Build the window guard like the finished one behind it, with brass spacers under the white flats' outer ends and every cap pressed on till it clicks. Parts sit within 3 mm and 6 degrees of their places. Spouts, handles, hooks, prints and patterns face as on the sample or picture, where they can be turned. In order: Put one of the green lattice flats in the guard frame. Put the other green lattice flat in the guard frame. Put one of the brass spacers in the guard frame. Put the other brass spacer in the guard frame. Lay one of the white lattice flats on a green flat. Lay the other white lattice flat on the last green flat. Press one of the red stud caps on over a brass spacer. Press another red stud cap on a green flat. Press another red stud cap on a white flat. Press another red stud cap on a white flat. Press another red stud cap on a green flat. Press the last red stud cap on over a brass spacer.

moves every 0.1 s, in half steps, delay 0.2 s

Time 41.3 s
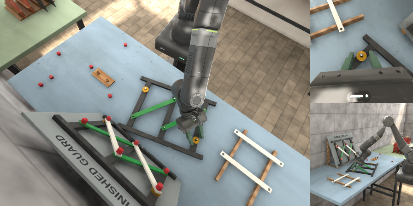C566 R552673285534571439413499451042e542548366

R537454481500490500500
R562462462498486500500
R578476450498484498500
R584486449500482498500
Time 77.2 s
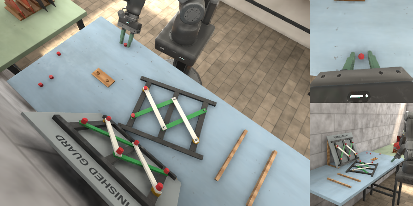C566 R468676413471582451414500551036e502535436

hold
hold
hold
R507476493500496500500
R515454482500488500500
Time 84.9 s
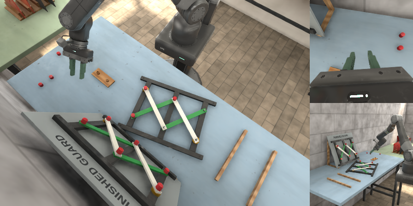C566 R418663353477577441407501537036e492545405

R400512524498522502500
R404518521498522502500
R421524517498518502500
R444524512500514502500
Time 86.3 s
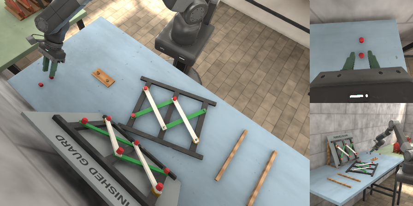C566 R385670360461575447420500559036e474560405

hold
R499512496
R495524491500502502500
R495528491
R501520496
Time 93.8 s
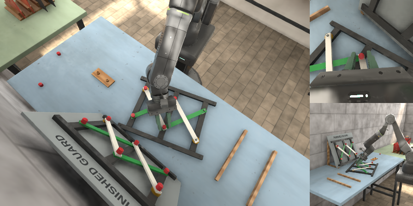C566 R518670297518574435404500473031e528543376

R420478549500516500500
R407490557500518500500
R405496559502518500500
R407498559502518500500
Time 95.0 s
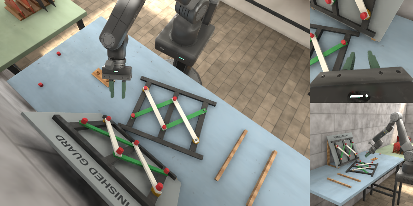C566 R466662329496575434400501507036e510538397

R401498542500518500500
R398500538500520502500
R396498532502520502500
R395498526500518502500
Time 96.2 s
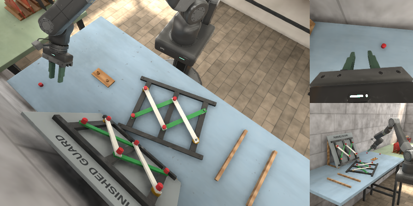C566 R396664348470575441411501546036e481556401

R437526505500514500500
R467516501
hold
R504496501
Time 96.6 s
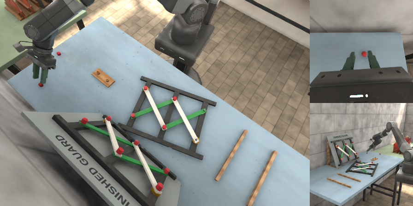C566 R377669350463575445417501556036e471567399

R504496501500500502500
hold
R502500498
R499512494
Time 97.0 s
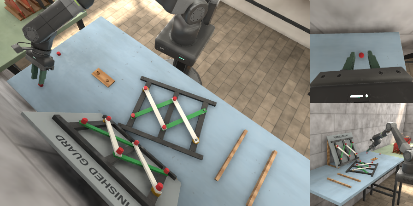C566 R376670350462575445418500557036e470568399

R495524489
R497526492
R501520496
R502510500
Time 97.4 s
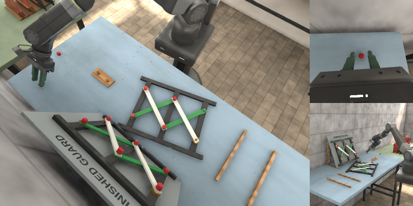C566 R375673348462575445418500557036e469570398

hold
hold
R504496501500500502464
hold
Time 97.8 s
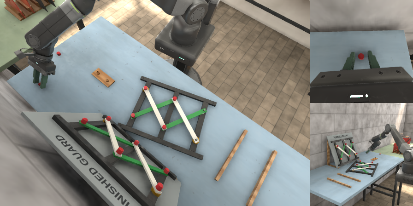C566 R374676348462575445418500557036e467572398

hold
R502498500
hold
hold
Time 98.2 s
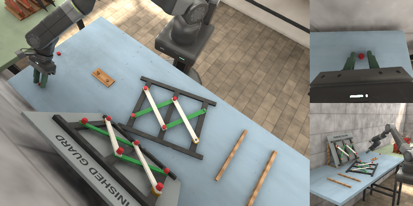C566 R375676348462575445418500557023e468572398

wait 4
R504498499
hold
hold
hold
R514472500500496500500
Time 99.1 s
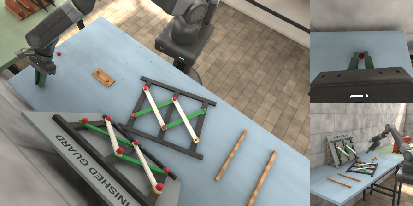C566 R375676348462574445418500557016e468572397

R529446498500490500500
R559438496500484500500
R590452495500480500500
R606466495500478500500
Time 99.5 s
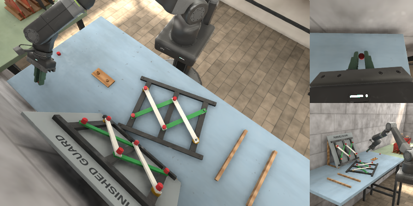C566 R379669347464574444415499553016e471568399

R610480495502476498500
R610490495502476498500
R612496494500478498500
R614498494500478498500
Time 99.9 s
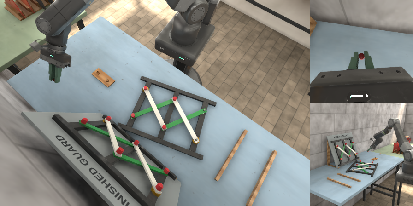C566 R401663346474575439408499538016e481555401

R614498494500476498500
R612498492500476500500
R613500490500478500500
R613500490500478498500
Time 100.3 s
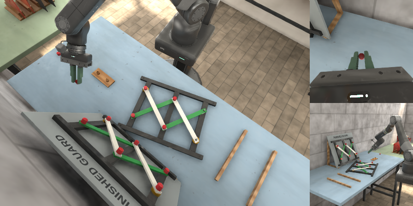C566 R426662344485575436402500522016e491547402

R613498488500478498500
R611498488500478500500
R611498486500476500500
R609498485500476498500
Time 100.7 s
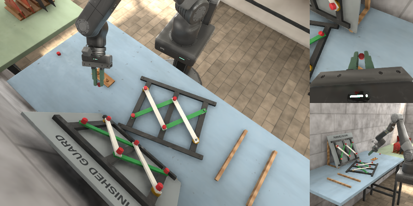C566 R450662342496575434400500506016e500541402

R609498483500478498500
R610500481500478500500
R610498481498478500500
R610498481498478500500
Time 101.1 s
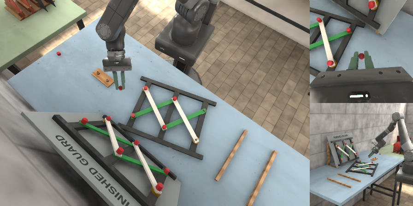C566 R474662338507576435401500489016e509537401

R610498481500476500500
R610500481500476498500
R609500483500478498500
R607498483500478500500
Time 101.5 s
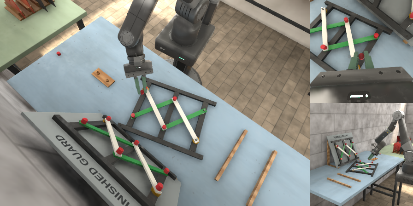C566 R498662333518575437404500472016e519534399

R608498481500478500500
R608498481498478498500
R607498483498478498500
R607498483498478500500
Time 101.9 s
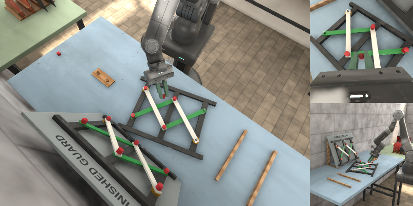C566 R521663329528575441410500457016e528533396

R607500483500478500500
R607506483500476498500
R604510482498478498500
R587516486498482500500
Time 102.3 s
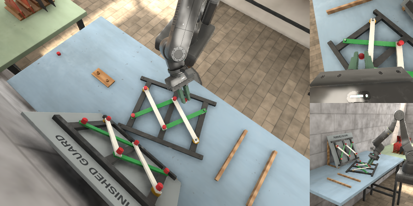C566 R545663325538575446418500442016e537532393

R566520491500486500500
R535512495500492500500
hold
hold
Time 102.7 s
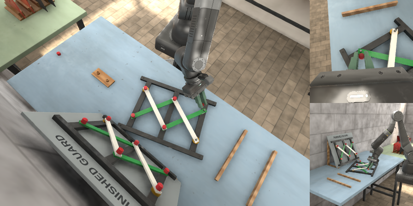C566 R562667322545575451426500432016e544535386

hold
R500500502
hold
R505500497500500498500
R514500486498498498500
R517502482498498498500
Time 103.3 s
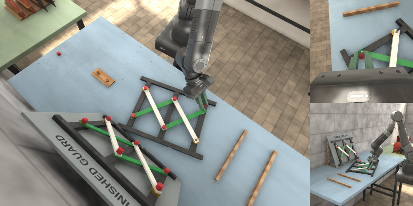C566 R563667321545575451426500432016e545535385

R512504488498500498500
R505508495
R500514498
R500520500
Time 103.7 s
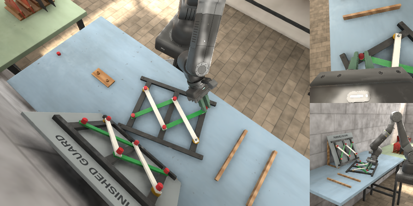C566 R565667318546574451427500432016e545537383

R500522502
R502520500
R502514500
hold
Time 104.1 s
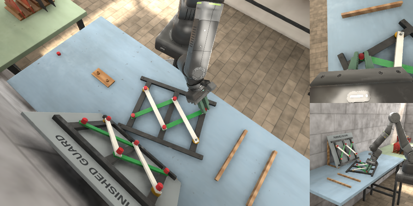C566 R565671318546573450427500432016e544539379

hold
R502508502
R502502502502500500514
hold
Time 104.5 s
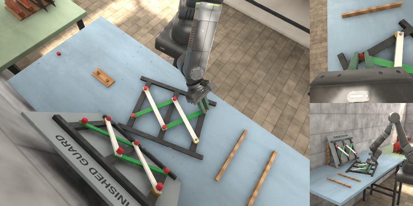C566 R565671318547573450427500432016e544539378

hold
hold
R498494502
R487472506500504500500
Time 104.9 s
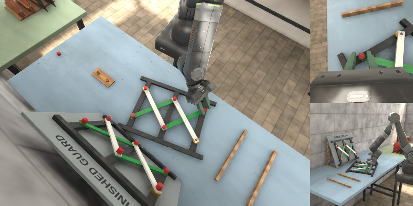C566 R566671318547573451427501432030e544539378

R472452512500510500506
R442456526500516502500
R412472538500522502500
R397486542500526500500
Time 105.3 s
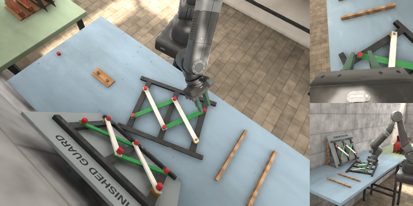C566 R561665320544574448424501435036e544536385

R395494544502526500500
R397500544502526500500
R399500544502526500500
R397500542502526502500
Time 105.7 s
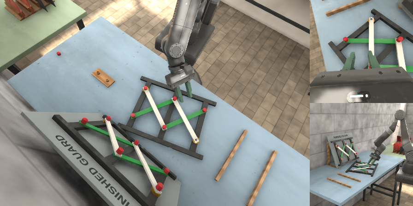C566 R539662329533574442413501451036e537532395

R395500544500526502500
R395500544500526500500
R397500544502526500500
R397502542502526502500
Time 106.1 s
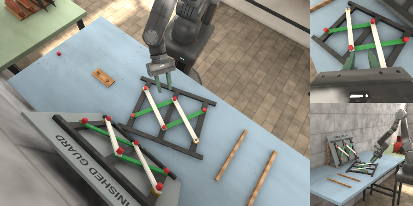C566 R516662338521574436405501469036e529531401

R397502542502528502500
R397500544500528500500
R397500544500526500500
R395500544502526502500
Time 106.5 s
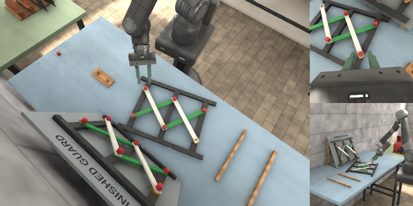C566 R494662348508575434401501489036e521531406

R397500544502526502500
R399500544502526502500
R397500544500526500500
R397500544500526500500
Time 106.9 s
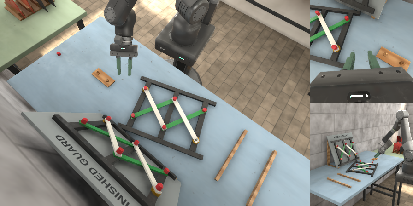C566 R471662358495575434400501508036e513533411

R397498544502526500500
R399498544502526502500
R399500544500526502500
R398500546500528500500
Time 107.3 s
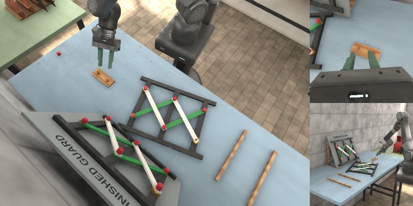C566 R448662368483575437404501527036e504536415

R398498546502528500500
R399498544502526502500
R399500544500526502500
R400506546500526502500
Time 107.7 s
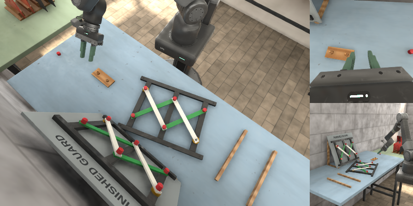C566 R425662378470576442411501546036e496539418

R400508546500526502500
R401512544500526502500
R405520545502526502500
R422526537502522500500
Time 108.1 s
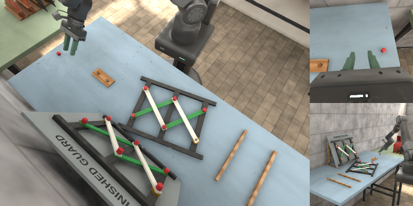C566 R402664388459575448422501562036e486545421

R441524528500518500500
R470514514
R493504503
hold
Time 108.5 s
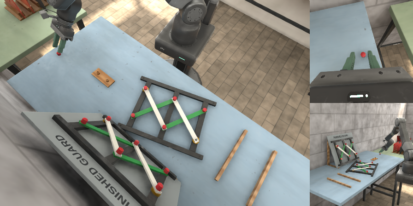C566 R386670396452576455432501573036e477553422

hold
R497512495
R493524491502502502500
R495528493
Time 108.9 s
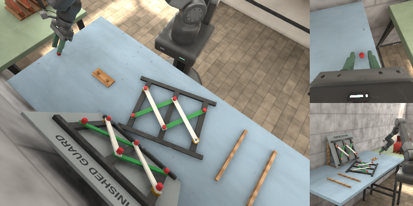C566 R386670395452575455432500573036e476554422

R498520498
R502510500
R502502500
hold
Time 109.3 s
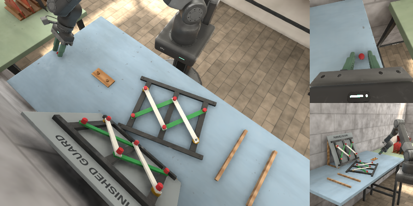C566 R384676394451575456433499574036e473557420

R502498500500500500464
hold
hold
hold
hold
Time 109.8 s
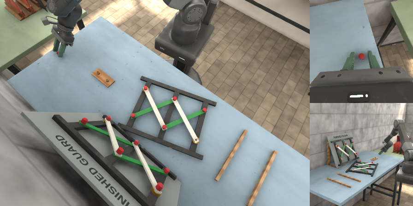C566 R384676394451575456433499574028e472558420

hold
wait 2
R513470494500494500500
R529446484500488502500
R557442466500484500500
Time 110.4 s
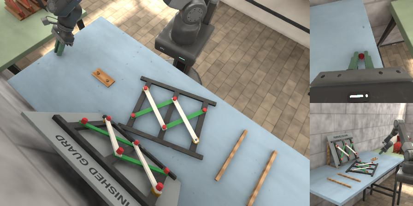C566 R385676394451575456432499574016e472558420

R580456449500480498500
R591468440500478498500
R595480441500478500500
R598490439500478500500
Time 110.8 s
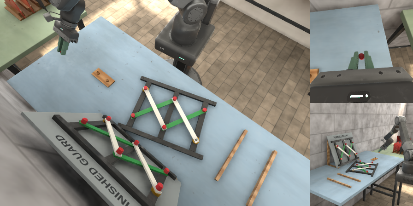C566 R398665385458576450423499564016e482549419

R598494439500478498500
R598496439500478498500
R598496439500478498500
R598498439500478498500
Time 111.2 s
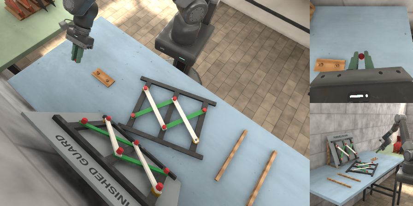C566 R419663372466576444414499551016e492542415

R598498439500478500500
R598500439498478500500
R598498439500478498500
R597498441500476498500
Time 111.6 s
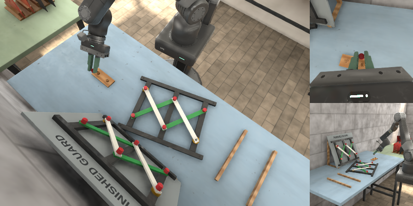C566 R440662358476576440407499536016e501538410

R597498441500476500500
R597500441500478500500
R598498439500478500500
R597498441500478498500
